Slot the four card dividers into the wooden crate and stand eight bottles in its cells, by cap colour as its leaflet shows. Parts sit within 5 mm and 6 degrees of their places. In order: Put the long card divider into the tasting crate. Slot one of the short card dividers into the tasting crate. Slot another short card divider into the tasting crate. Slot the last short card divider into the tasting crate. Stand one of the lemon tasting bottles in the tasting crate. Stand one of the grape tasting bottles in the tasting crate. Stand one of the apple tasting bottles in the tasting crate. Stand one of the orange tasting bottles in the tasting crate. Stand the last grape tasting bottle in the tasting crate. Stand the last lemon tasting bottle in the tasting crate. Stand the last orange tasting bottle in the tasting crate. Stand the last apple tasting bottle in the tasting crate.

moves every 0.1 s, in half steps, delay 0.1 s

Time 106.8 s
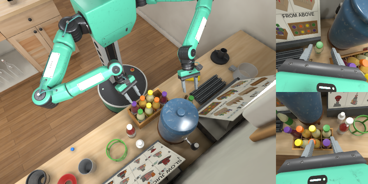C561 R480703348542580457428500430053e367668342 L568706360519577439405500470060e584634475

R399490453498512501500 L507532485
R397496453498512501500
R397498453500512500500
R399500454500510500500
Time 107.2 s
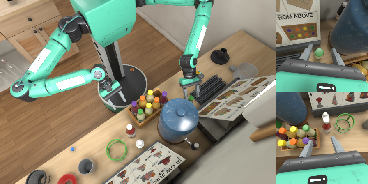C561 R459701338539579453422500437060e343661352 L570712356519577439405500470060e584637473

R416502459500508500500 L499498503
R436502469498508501500
R465500485
hold
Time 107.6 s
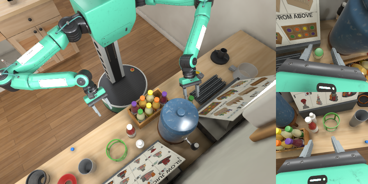C561 R443702330536579450419500442060e330656361 L569712356519577439405500470060e584637473

R501498502
R501498502
hold
hold
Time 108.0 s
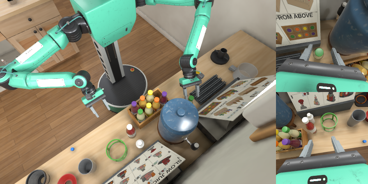C561 R442702329536579450419500442060e330656361 L569712356519577439405500470060e584637473

hold
R502496506 L501498504
hold
L501498504
hold
